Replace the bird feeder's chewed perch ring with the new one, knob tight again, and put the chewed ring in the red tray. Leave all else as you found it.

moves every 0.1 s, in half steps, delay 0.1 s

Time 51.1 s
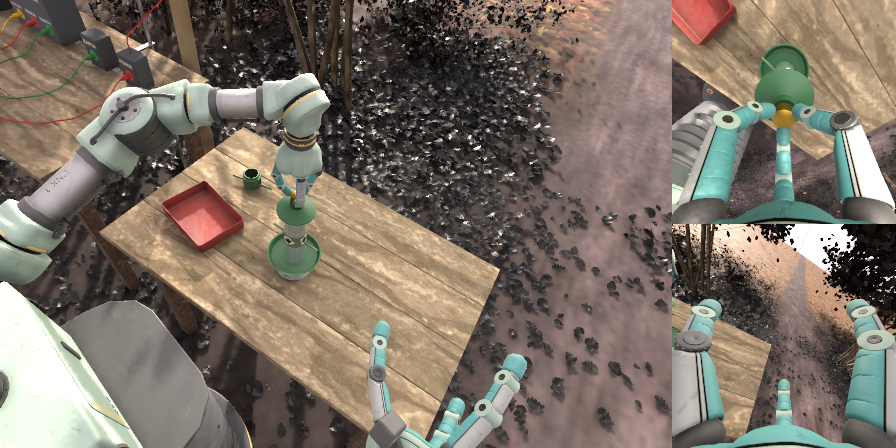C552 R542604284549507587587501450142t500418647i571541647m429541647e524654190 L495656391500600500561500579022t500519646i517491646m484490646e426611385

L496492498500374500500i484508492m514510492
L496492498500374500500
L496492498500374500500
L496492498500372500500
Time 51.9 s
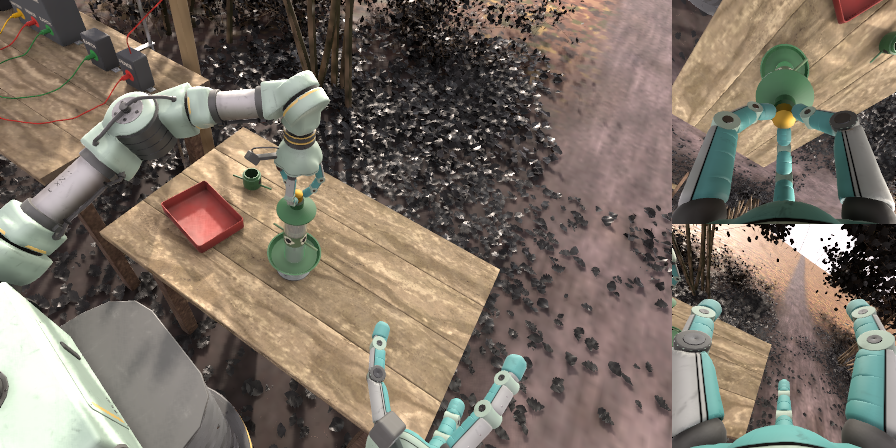C552 R542604284549507587587501450142t500418647i571541647m429541647e524653190 L495655391500600500417500556021t500519646i516490646m484491646e427615386

L496498500500378500500
L496496500500388500500
L496496500500414500500
L496496498500442500500
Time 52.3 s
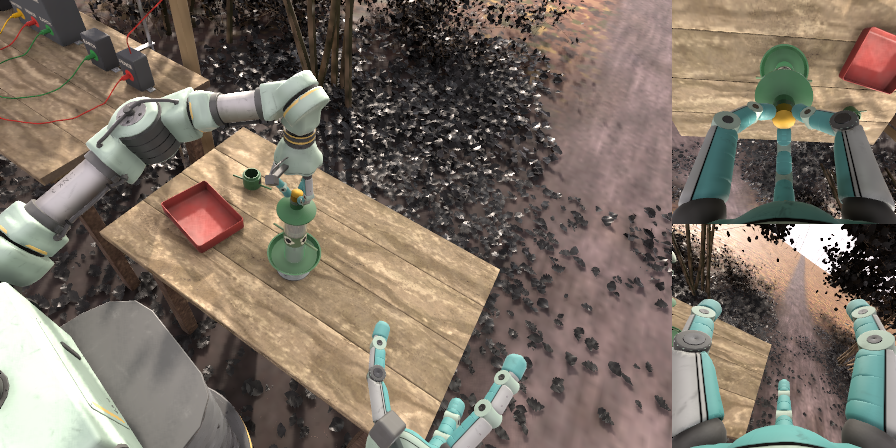C552 R542604284549507587587501450142t500418647i571541647m429541647e524653190 L495655391500600500403500478021t500519646i516490646m484491646e427617387

L498498498500470500500
L498498498500488500500t500492497i490506495m510507495
hold
hold
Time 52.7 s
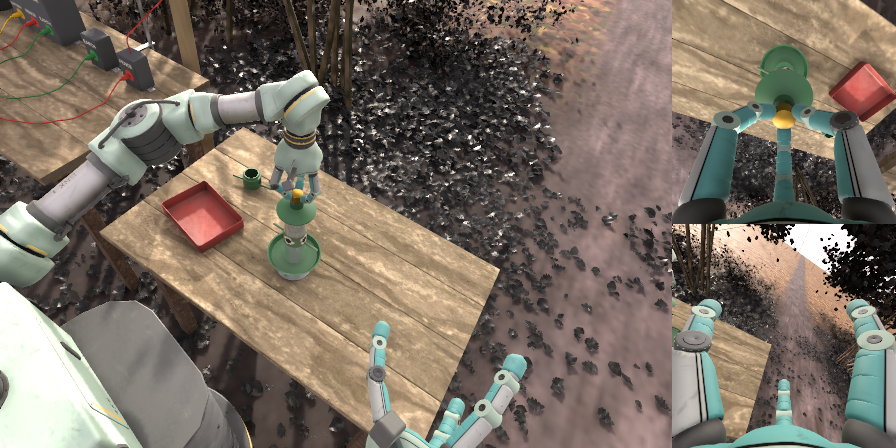C552 R542604284549507587587501450142t500418647i571541647m429541647e524653190 L495655391500600500406500465022t500519646i517490646m484491646e428617387

Rt500504500i496498500m504498500 Lt500491496m510507495
Ri487493503m513493503
Rt500503500i473484506m527484506
Ri473484505m527484505
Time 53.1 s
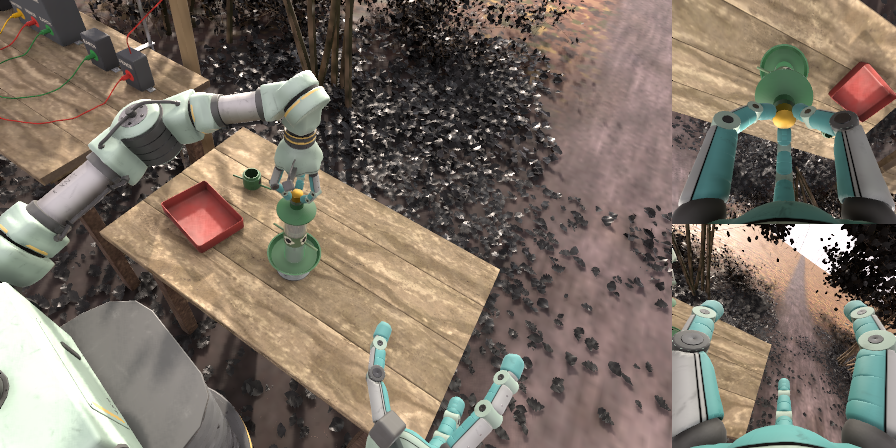C552 R541604284549507587587501450134t500422647i564537648m436537648e524653190 L495655391500600500406500465022t500519646i517491646m483491646e428617387

Ri473484502m527484502
Ri473484498m527484498
Ri478487496m522487496
Ri483491495m517491495
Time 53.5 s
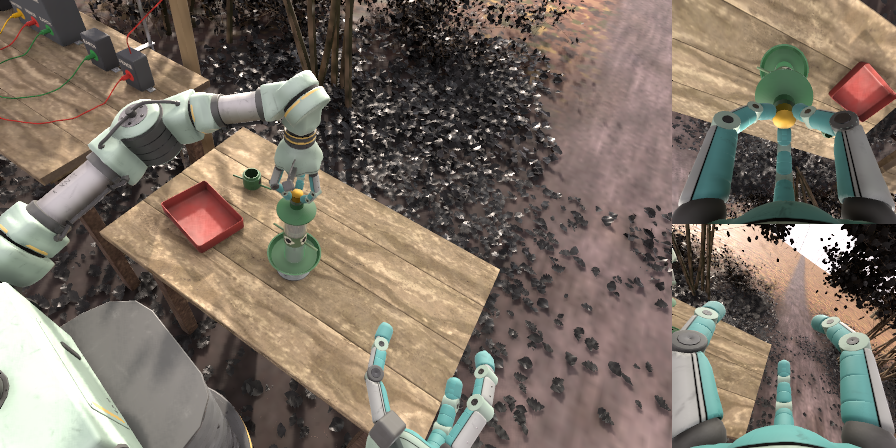C552 R541604284549507587587501450083t500422647i531517651m469517651e524653190 L495655391500600500406500465022t500519646i517491646m483491646e428617387

Ri491495496m509495496
Rt500499500
Rt500498500
hold
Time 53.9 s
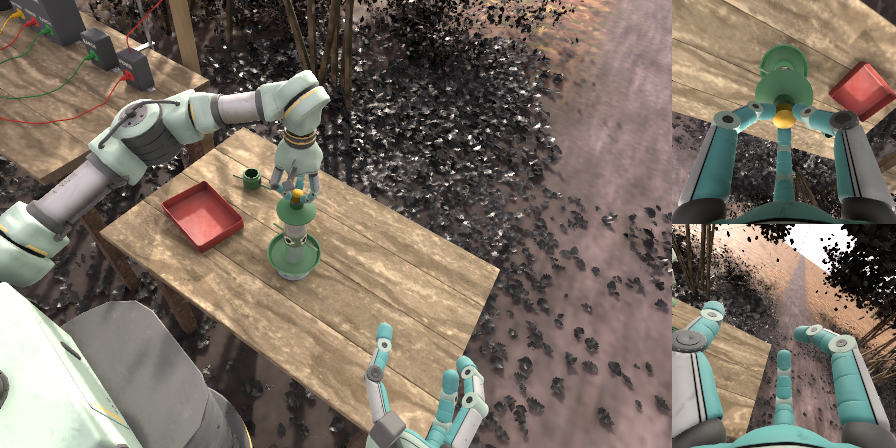C552 R541604284549507587587501450066t500420647i518511647m482511647e524653190 L495655391500600500406500465022t500519646i517491646m483491646e428617387

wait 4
R494494499
hold
hold
hold
R495506509500498500500t500498499 L496492498
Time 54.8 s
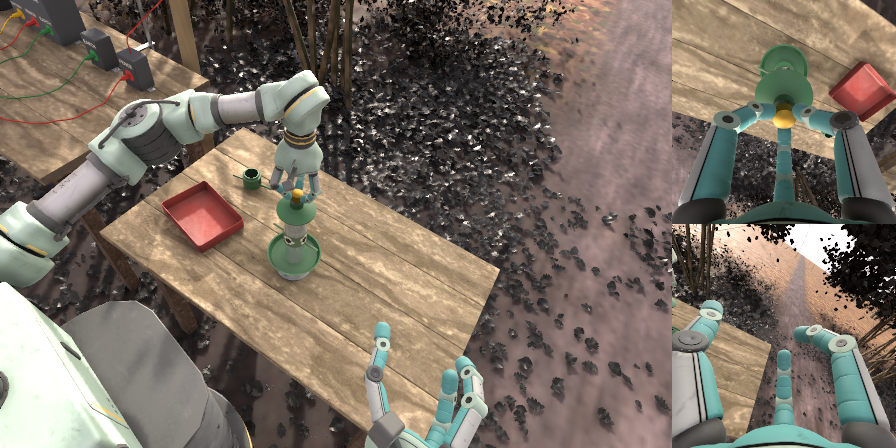C552 R541603284549507587587501450066t500420647i518511647m482511647e524653190 L495655391500600500406500465022t500519646i517491646m483491646e428617387

R494514521500494500500t500496499 L494486499i491506495m509507495
R488530539498488500500 L490474499500506500500
R483544556498482500500 L484468497500514500500t500492497i492505496m509506496
R477558572496476500500 L465464493500534500500
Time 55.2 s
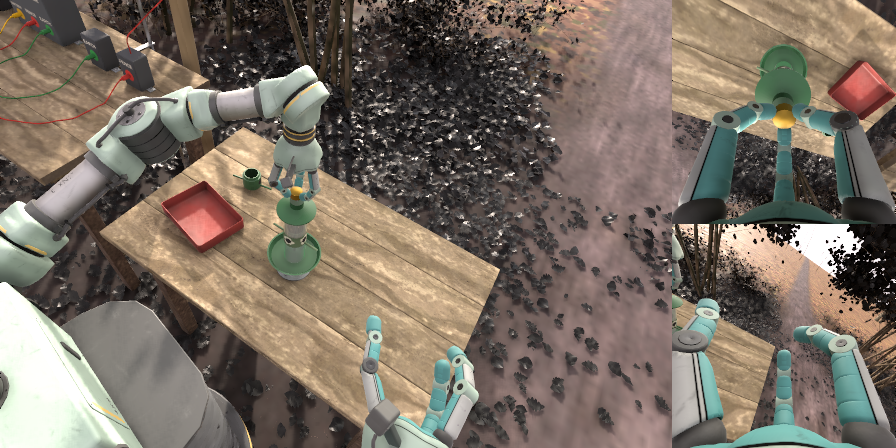C552 R540609290544508590590501456068t500416646i518511647m482511647e525656192 L494652391500600500405500468022t500520646i517491646m483491646e427615386

R472566585496472502500 L447468489500556500500t500491496i491506495m510507495
R468570591496470500500e523552558 L430484486500574500500t500490496i489507495m511508494
R468572593496470500500 L422502485500584500500t500488495i488507494m513508493
R471574595496470500500 L418524483498588500500
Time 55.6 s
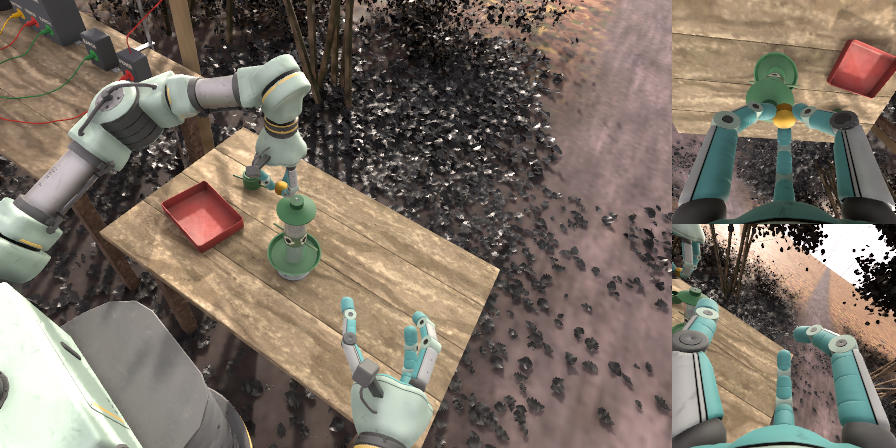C552 R534622307526511596596501474068t500416646i518511647m482511647e529665202 L483649389500600501401500511022t500519646i517491646m483491646e416612392

R471574595494470501500 L418542483498588500500t500489495
R470574593494470501500 L422564483498586500500
R470572593496470500500 L426580483500582500500e440562546
R470572593496470500500 L430592484500576500500
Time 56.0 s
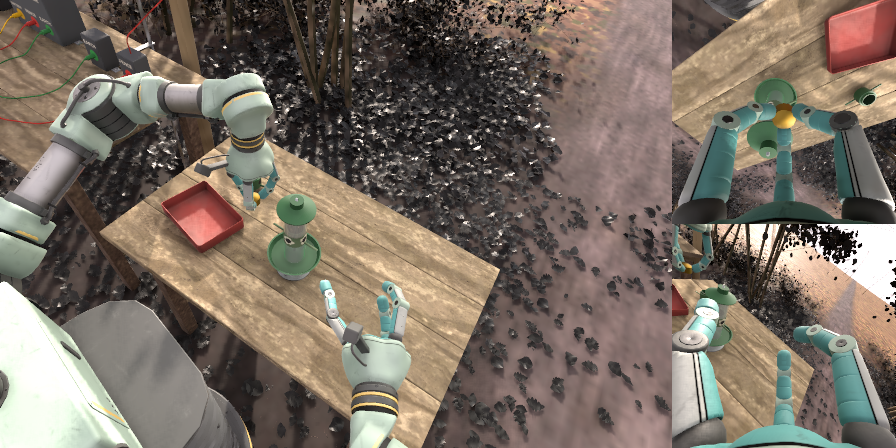C552 R529637325507514599600501493068t500416646i518511647m482511647e532675215 L469660386500600500422500562022t500519646i517490646m483491646e403619402

R470572593496470498500 L436598486500568500500
R470572593496470498500 L443604489498562502500
R470574593496470498500e494548587 L447606489498556502500
R470574593496470498500 L453608490500552500500
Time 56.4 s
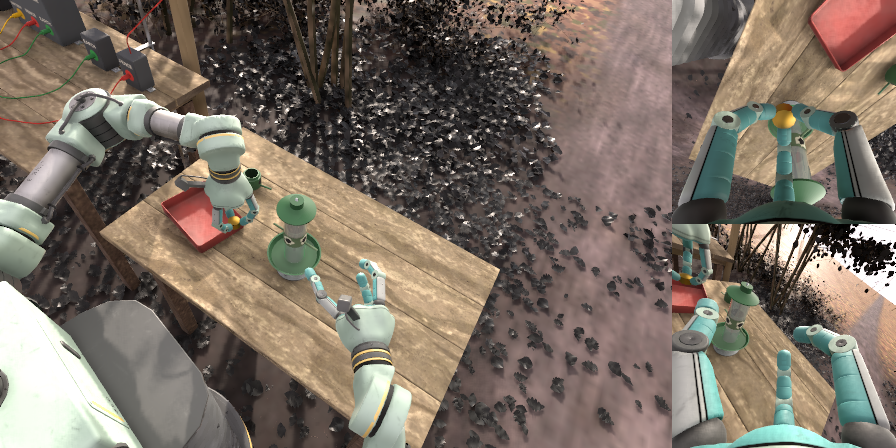C552 R524651343488517598599500513068t500416646i518511647m482511647e532684230 L458680384500600500454500589022t500519646i517490646m483491646e393632408

R470572593496470498500 L457610490500546500500
R470572593496470498500 L461610490500542500500
R470572593494472499500 L463608491500538500500
R470570593496472498500 L471606495500528500500
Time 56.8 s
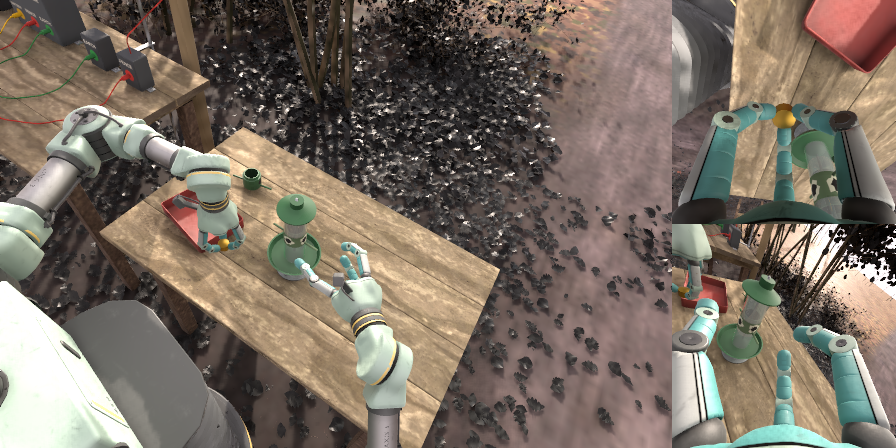C552 R517667363467520592594500534068t500416646i518511647m482511647e530690246 L450703382500600500484500599022t500519646i517490646m483491646e387645410

R470566591496474498500 L480602496500520500500
R470558585498478498500 L490598497
R467546579498484498500 L496590496
R462532572 L498572498
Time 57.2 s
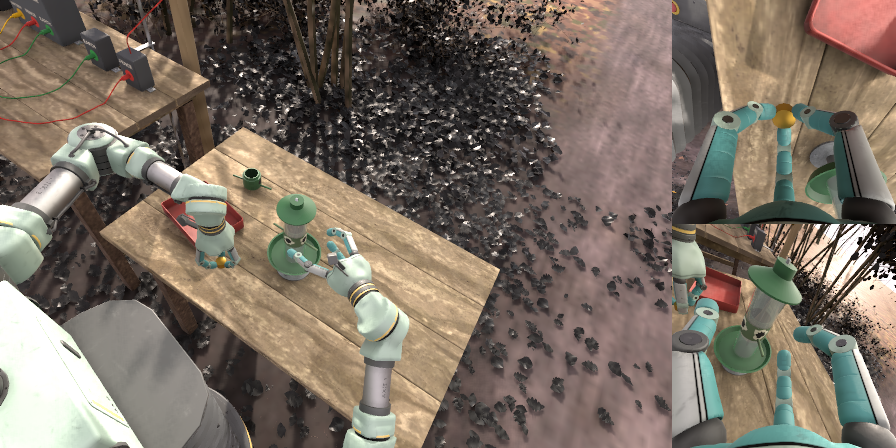C552 R512677377455522587589500546068t500416646i518511647m482511647e526692262 L448720382500600500490500600022t500519646i517490646m483491646e384656410

R462522566500496498500 L498552498
R463516556e473508559 L500532498
R466512549e475508553 L500518498i489508494m512509493
R469508537
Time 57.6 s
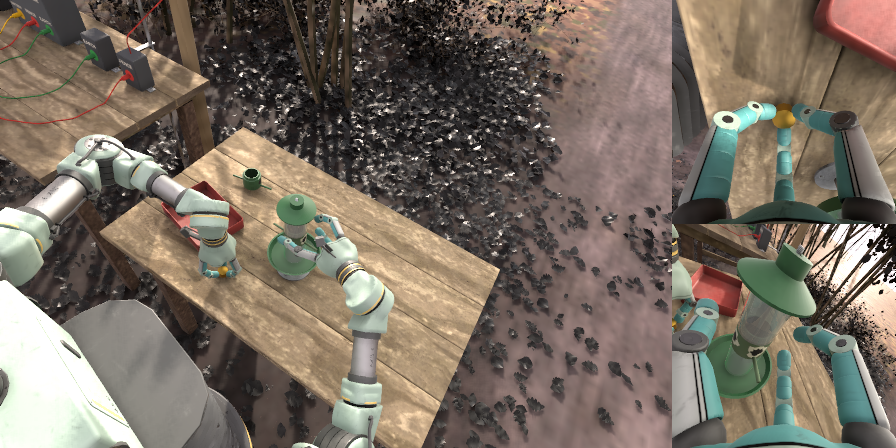C552 R505681389454522586588500548068t500416646i518511647m482511647e522694273 L448728382500600500490500600022t500519646i517490646m483491646e384661409

R474504526
R481502516
R489502509 L498498498
hold
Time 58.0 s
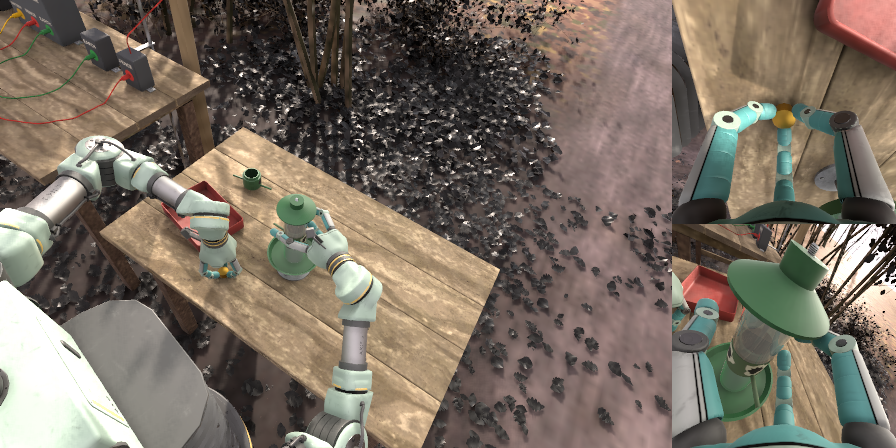C552 R502683393454522586588500547068t500416646i518511647m482511647e520694277 L448728382500600500490500599022t500519646i517491646m483491646e384661409

R496498498
hold
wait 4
R500496498 L502498498
R502496496
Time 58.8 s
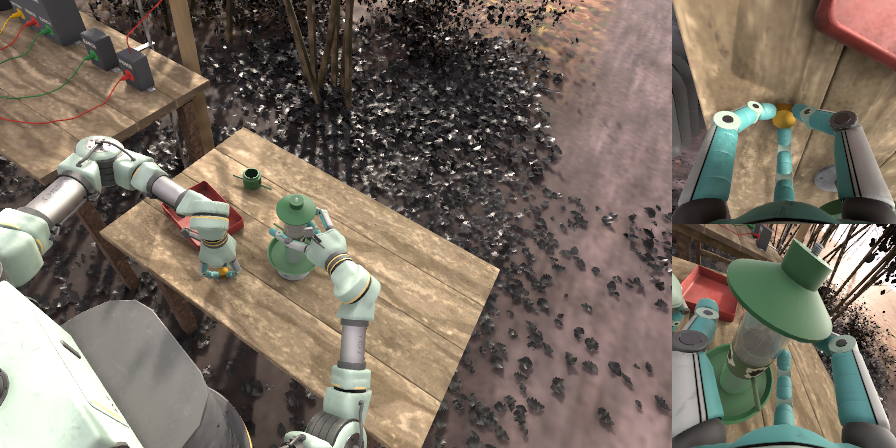C552 R501683393454522586588500547068t500416646i518511647m482511647e520695277 L448728382500600500490500599022t500519646i517491646m483491646e384661409

hold
hold
hold
Lt500505499i503498499m497498499
Lt500508501
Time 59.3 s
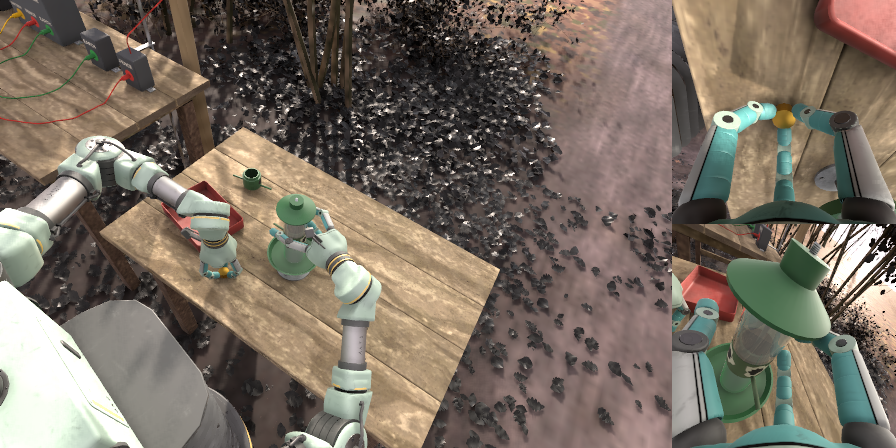C552 R502683393454522586588500547068t500416646i518511647m482511647e520694277 L449728382500600500490500599022t500519646i517491646m483491646e385661409

Lt500510502
Lt500510503i503498500m497498500
Lt500510502i505497501m495497501
Lt500510501i504498501m496498501
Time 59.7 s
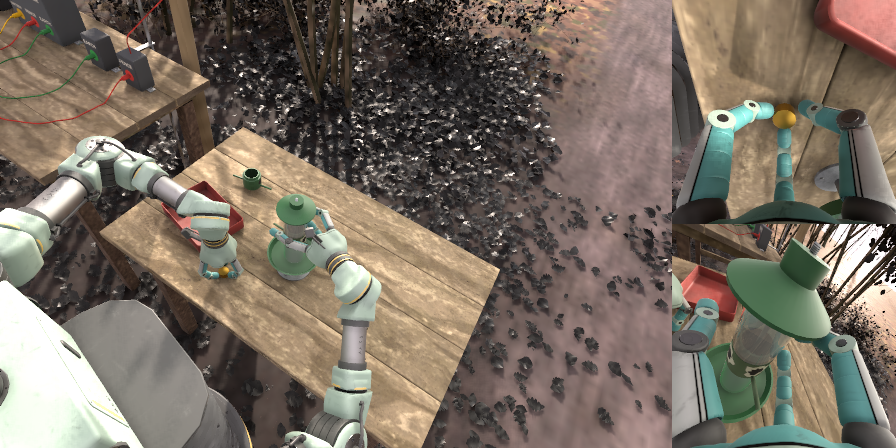C552 R502683393454522586588500547068t500416646i518511647m482511647e520694277 L449729382500600500490500599037t500532649i521488645m479488645e385661409

Lt500510501i502499501
Lt500511501
Lt500511501i500500501
Lt500511500
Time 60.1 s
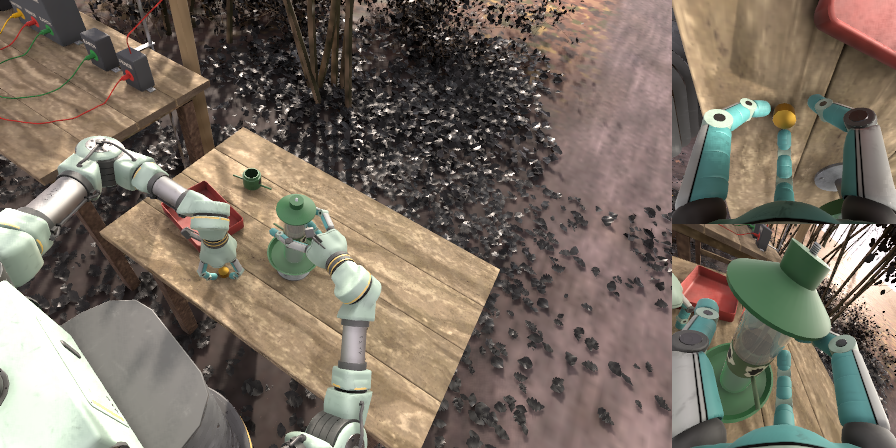C552 R502683393454522586588500547068t500416646i518511647m482511647e520694277 L449729382500600500490500599048t500543650i523487646m477487646e385661409

Lt500511500
Lt500511500
Lt500510499
Rt500501499i497498500m503498500 Lt500508500
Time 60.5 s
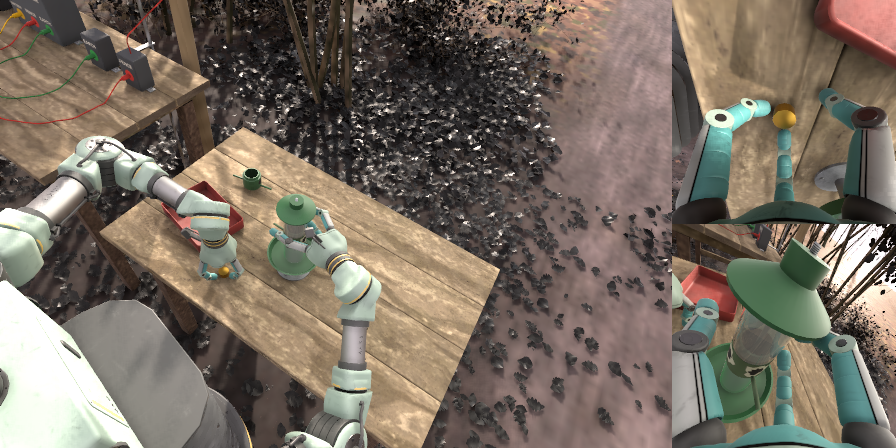C552 R502683393454522586588500547068t500416646i518511647m482511647e520694277 L449729382500600500490500599058t500558650i523487647m477487646e385661409

Rt500511504i493496497m507496497 Lt500506500
Rt500512504 Lt500504500
Rt500513504i493496497m507496497 Lt500505500
Rt500513503i494496496m507496496 Lt500505500
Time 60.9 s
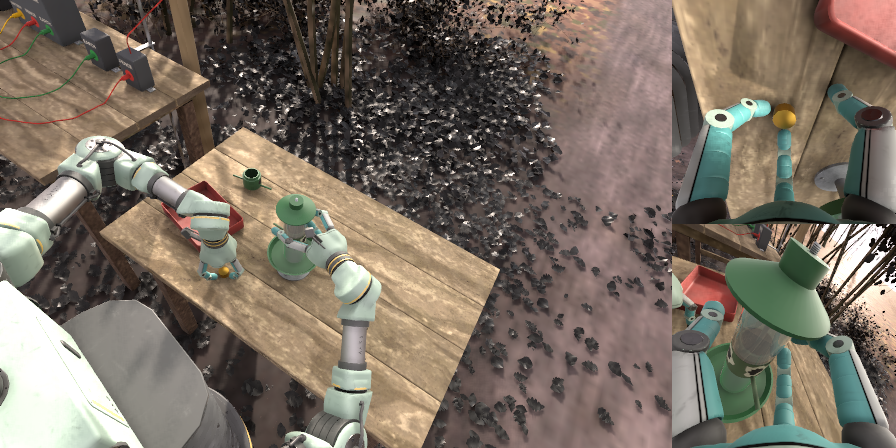C552 R502683393454522586588500547053t500426649i513508645m487507644e520694277 L449729382500600500490500599061t500564649i523487647m477487646e385661409

Rt500513502i494496496m506496496
Rt500513502i494495496m506496496 Lt500504500
Rt500513501i494495496m506496496 Lt500505500
Rt500513501i495494496m506495496 Lt500505499
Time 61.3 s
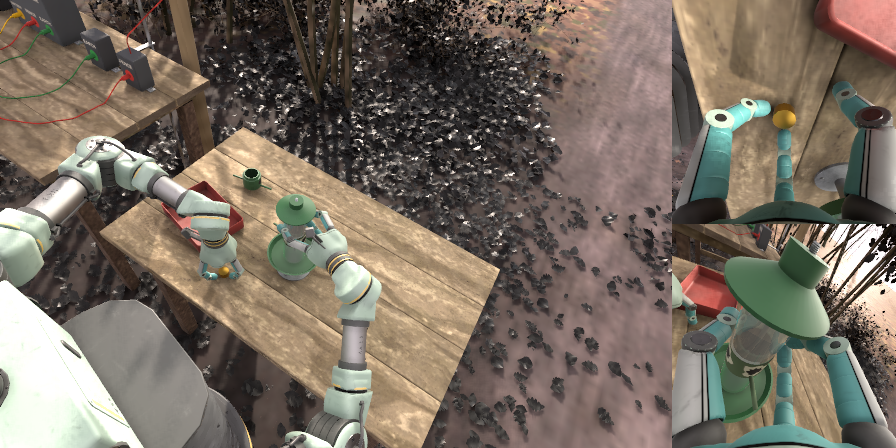C552 R502683393454522586588500547038t500438651i508506642m493506642e520694277 L449729382500600500490500599067t500572649i523487647m477487646e385661409

Rt500513501m505495496 Lt500505499
Rm504494496 Lt500505499
hold
Lt500504499
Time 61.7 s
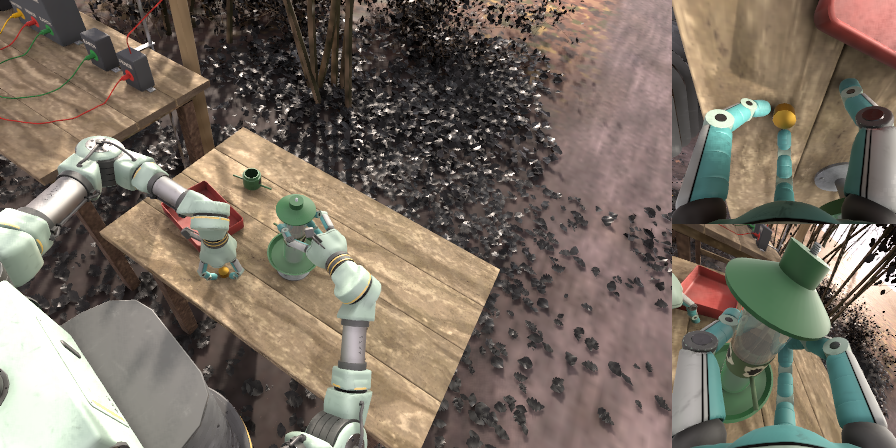C552 R502683393454522586588500547038t500438651i508506642m493506641e520694277 L449729382500600500490500599071t500578648i523487647m477487646e385661409

Lt500504499
L500496498t500504499
R500492498t500510501i497495497m503495497 L498490498t500503499
R500484498 L498480498t500503499
R498470498 L500460498t500503499
R498456498 L504442498500502496500
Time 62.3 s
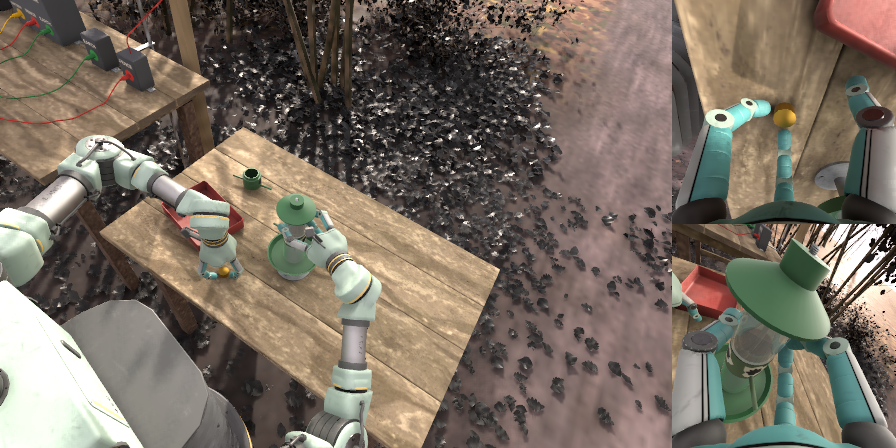C552 R502682393454522586588500547038t500438651i508506642m493506641e520693277 L448727382500600500490500599074t500582647i523487647m477487646e384660409

R498440496 L514424499501502490500t500503499
R500426496 L528414499502502482500t500503499
R500410498 L546408500503504472500
R500398498 L562406500503506464500t500503499
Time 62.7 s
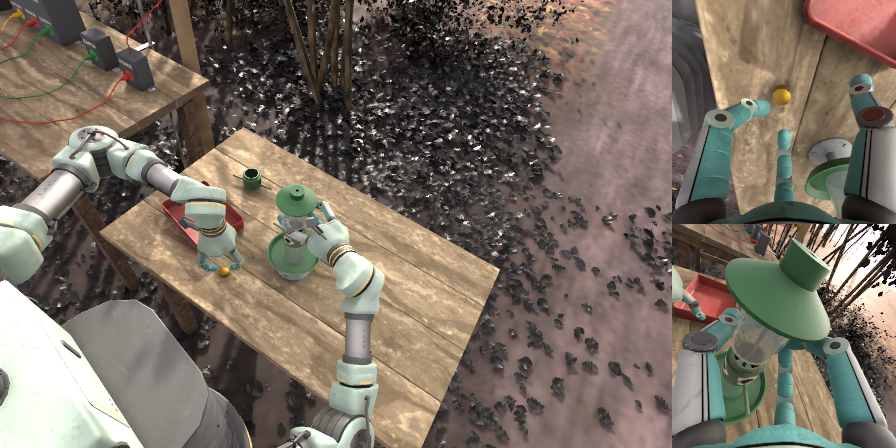C552 R502670393454522586588499547038t500438651i508506642m493506641e524686279 L452713382508600501491500600076t500586646i523487647m477487646e384653410

R500394496e517440527 L570404500502506458500
R501394492e514440523 L574406501502506454500
R508408479500502500500 L574406501504506451500
R517424462500504500500 L575410503504506453500
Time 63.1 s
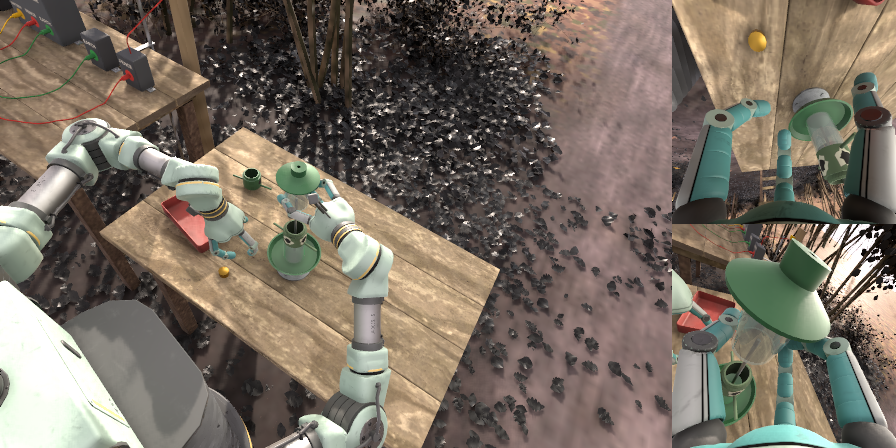C552 R502652393454522586588500547038t500438651i508506642m493506641e527675283 L467695382535594501495500600078t500589645i523487647m477487646e383650410

R530452437500508502500 L572424501502506458500
R540474416500508502500 L568444500501504464500
R551492401500510500500 L562476500500504474500
R553500395500510500500 L556504501501502484500
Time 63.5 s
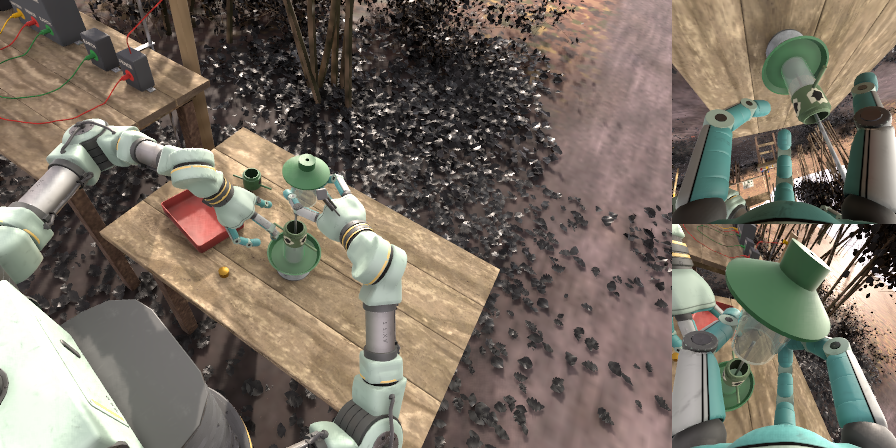C552 R508644381458522588590500543038t500438651i508506642m493506641e533673270 L481682383557582501499500600078t500589645i523487647m477487646e385652410

R553504397500512500500e517522404 L550528501
R549504401500510500500 L542540502500500496500
R540502416500508500500 L532542503
R532500433500506500500 L525534506
